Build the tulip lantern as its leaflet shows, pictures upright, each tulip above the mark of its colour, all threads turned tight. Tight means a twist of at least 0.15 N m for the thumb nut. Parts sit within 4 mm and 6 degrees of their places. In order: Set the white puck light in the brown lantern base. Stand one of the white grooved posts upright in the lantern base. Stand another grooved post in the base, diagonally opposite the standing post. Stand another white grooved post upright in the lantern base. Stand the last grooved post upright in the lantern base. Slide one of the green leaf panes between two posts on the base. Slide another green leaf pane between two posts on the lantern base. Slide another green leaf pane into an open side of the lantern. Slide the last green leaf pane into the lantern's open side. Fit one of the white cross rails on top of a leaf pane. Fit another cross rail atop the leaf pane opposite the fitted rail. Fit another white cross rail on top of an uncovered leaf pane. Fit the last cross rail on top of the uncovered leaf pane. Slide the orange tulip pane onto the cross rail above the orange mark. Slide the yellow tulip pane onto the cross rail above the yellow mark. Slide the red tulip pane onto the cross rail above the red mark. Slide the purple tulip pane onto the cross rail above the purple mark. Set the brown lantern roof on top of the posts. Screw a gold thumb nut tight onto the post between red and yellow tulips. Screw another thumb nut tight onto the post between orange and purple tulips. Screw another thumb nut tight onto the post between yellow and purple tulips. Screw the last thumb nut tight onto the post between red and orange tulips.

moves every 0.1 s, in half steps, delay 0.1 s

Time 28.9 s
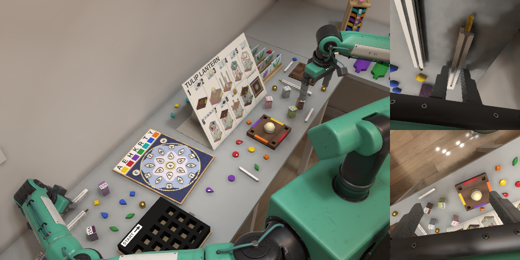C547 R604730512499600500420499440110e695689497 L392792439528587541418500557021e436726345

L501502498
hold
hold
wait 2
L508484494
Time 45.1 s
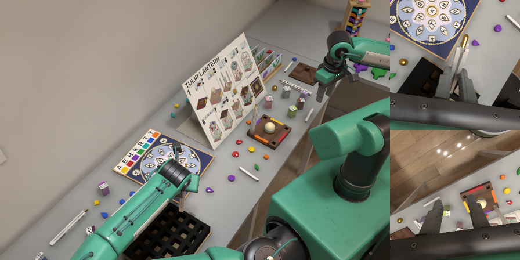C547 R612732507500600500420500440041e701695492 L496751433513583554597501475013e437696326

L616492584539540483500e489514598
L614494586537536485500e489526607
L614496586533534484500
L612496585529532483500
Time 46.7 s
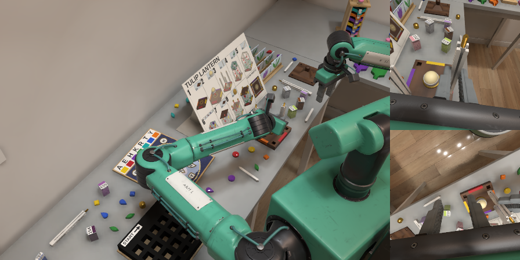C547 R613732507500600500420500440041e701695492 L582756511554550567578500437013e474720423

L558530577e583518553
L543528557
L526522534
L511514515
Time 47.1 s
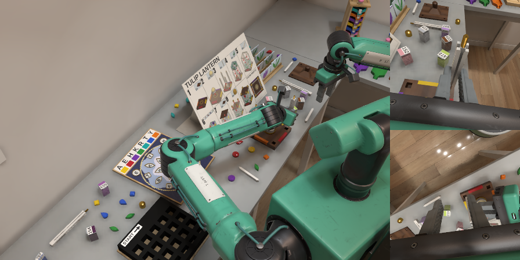C547 R613732507499600500420500440041e701695492 L592762523554550567578500437013e488723431

hold
hold
hold
hold
L499502498
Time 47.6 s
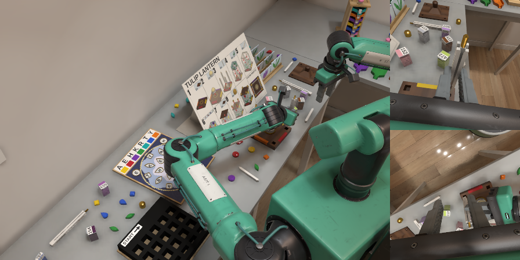C547 R612732507499600500420500440041e701695492 L593763524554550568578500438013e489723432

L499506498
L499506498
L499506496
L499506496500498500500
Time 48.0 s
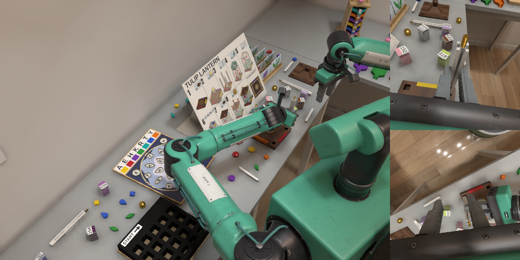C547 R612732507499600500420500440041e701695492 L593765524554550568578500438013e489725431

L499506498
L501506498
L501508496
L501508496
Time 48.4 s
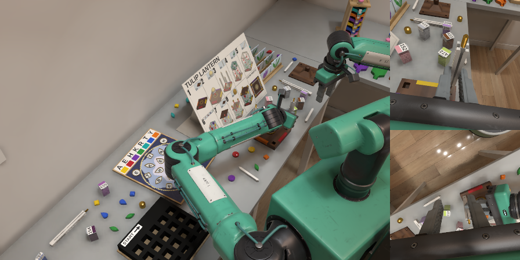C547 R612732507499600500420500440041e701695492 L592767524553550568579500438013e489726431

L501510498
L501510498
L499508496
L499506496
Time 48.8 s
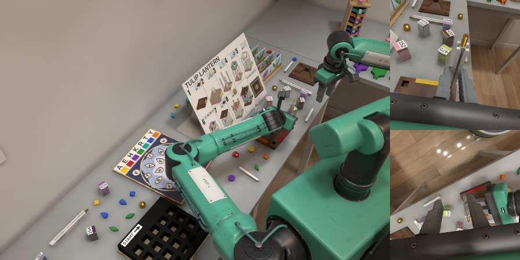C547 R612732507499600500420500440041e701695492 L592769524553550568579500438013e489728431

L499508496
L501506498
L501504498500500500514
hold
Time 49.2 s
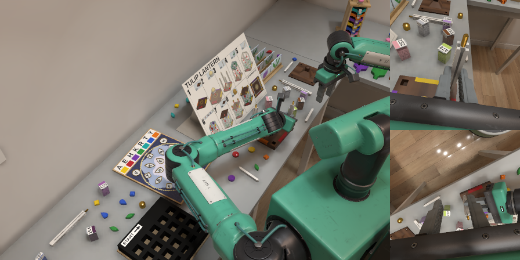C547 R612732507500600500420500440041e701695492 L592770524554550568579500438013e489729431

L501500498
hold
L499496496
hold
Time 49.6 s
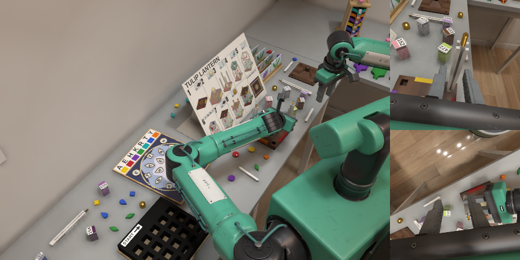C547 R612732507499600500420500440041e701695492 L593771524553550568579500438027e489729431

hold
hold
hold
hold
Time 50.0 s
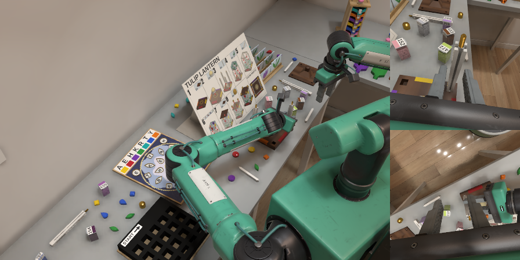C547 R612732507499600500420500440041e701695492 L592771524553550568579500438027e489729431

L499496496
hold
hold
hold
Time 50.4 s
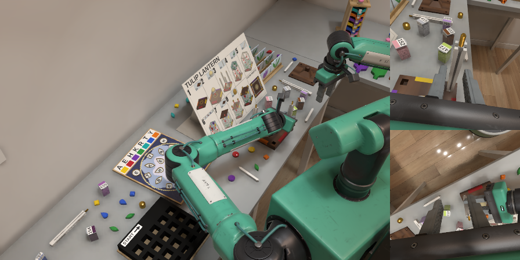C547 R612732507499600500420500440041e701695492 L592770524553550568579500438027e489729431

hold
hold
hold
hold
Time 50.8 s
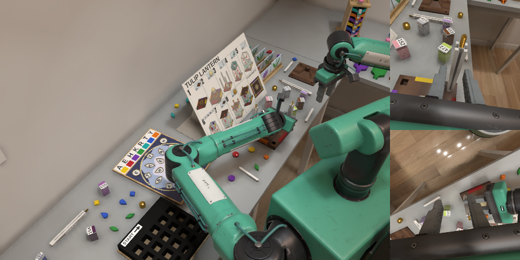C547 R612732507499600500420500440041e701695492 L592770524553550568579500438027e489729431

hold
hold
L491488487
L483476477
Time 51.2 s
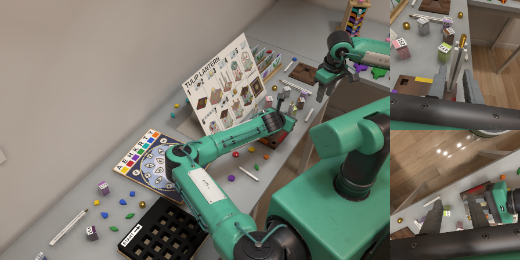C547 R612732507499600500420499440041e701695492 L592770523553550568579500438027e488729430

L480472474
L484474475
L490484483
hold
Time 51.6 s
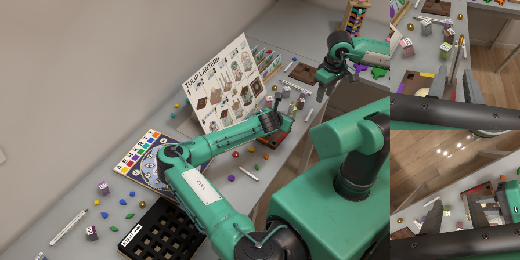C547 R612732507500600500420500440041e701695492 L588765519553550568579500438027e483726428

L501498498
hold
hold
Le506468510
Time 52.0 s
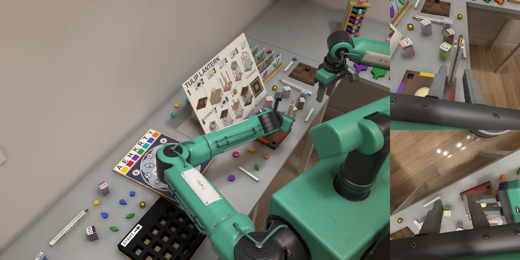C547 R612732507499600500420500440041e701695492 L588765519553550568579500438027e483726428

Le505430514
Le514416518
L499496498e518416517
Le521422514
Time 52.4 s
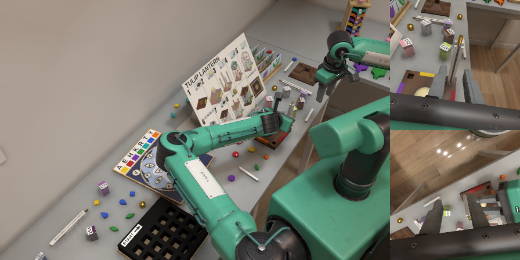C547 R612732507500600500420500440041e701695492 L588765519553550568579500438027e485710431

Le528428513
Le530436512
Le529448510
Le529450508
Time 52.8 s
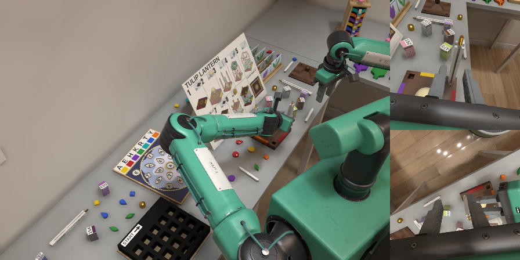C547 R612732507500600500420500440041e701695492 L588765519553550568579500438027e490697433

Le528452505
Le530458506
hold
L499496498
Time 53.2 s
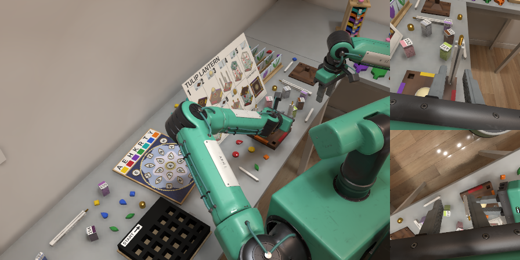C547 R613732507499600500420500440041e701695492 L588765519553550568579500438027e495689434

hold
hold
hold
L488490491
L470480482
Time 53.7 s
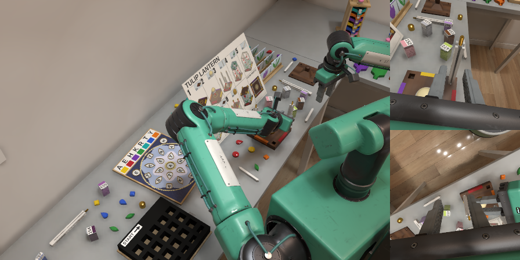C547 R612732507500600500420500440041e701695492 L588765519553550568579500438027e495688434

L436476467
L411480454
L396488446
L394496445
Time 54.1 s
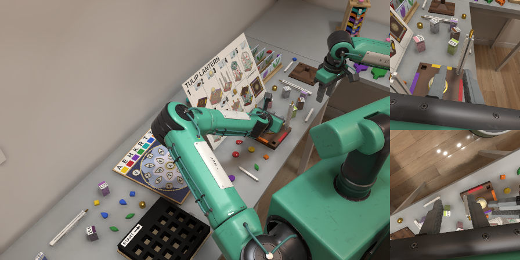C547 R612732507499600500420499440041e701695492 L573761511553550568579500438027e478684423

L390500444
L387502442
L383502440
L382504438
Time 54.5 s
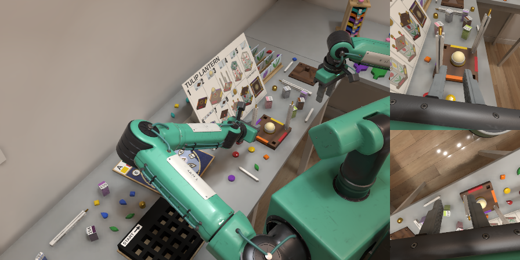C547 R612732507499600500420499440041e702695492 L548761500553550568579500438027e458686404

L384506439
L383506440498500499500
L383508440495500503500
L382508438492500506500
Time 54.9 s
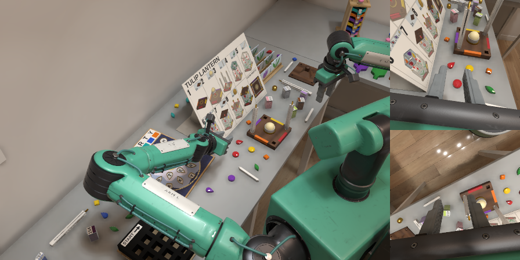C547 R612732507499600500420499440041e702695492 L522762487553550568579500439027e444687381

L382510438487500511500
L380512438479502515513
L380512438474502520500
L379512439471500523500
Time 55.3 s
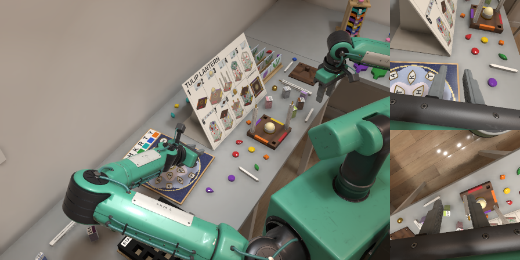C547 R612732507499600500420500440041e702695492 L496765474549562561578500438040e443675367

L387512442469500523500e513452474
L391512443469500523500e497488464
L387514442469500525500e493502465
L380514438468502529500e493504471
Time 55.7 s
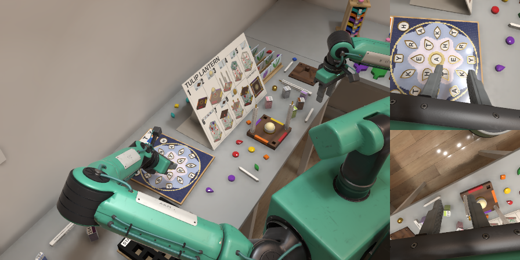C547 R612732507499600500420500440041e702695492 L471768461537581545578499438040e443669359

L377512435466502528500e495504480
L377510435466500528500e492512481
L375508434465500530500e486530482
L375508434466502528500e484540483
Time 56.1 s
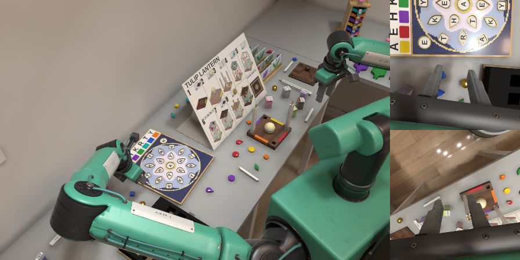C547 R612732507499600500420500440041e702695492 L445771447519595523578500437040e441673353

L375508434468502527500e482550483
L376506437471500525500e481558485
L380502438473500524500e481566485
L389502442477502519500e485564486
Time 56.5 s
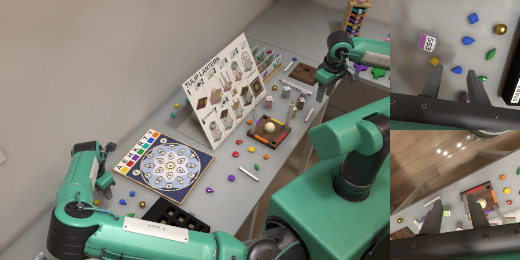C547 R612732507500600500420500440041e702695492 L417773433500600500577500436040e437685347

L411500454484500514500e489552495
L440498470489500510500e494534498
L469496486494502507500e498512508
Le500502508
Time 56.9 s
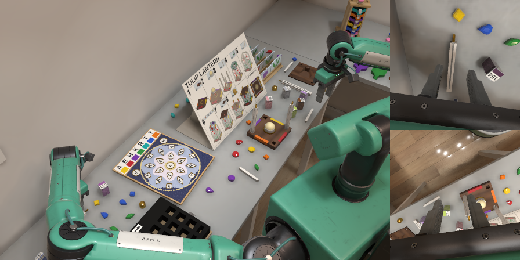C547 R612732507500600500420500440041e702695492 L400774424491599489577500436040e435693346

L500498500
hold
hold
hold
hold
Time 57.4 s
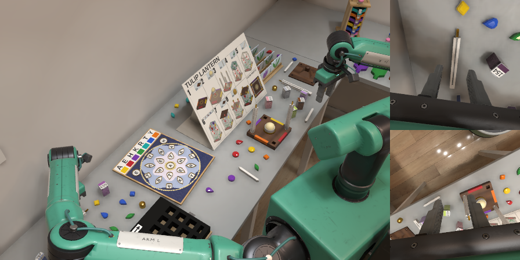C547 R612732507500600500420500440041e702695492 L399774424490599489577500436040e435693346

L504498501
hold
hold
L501500498500498500481
L499504496495498505500
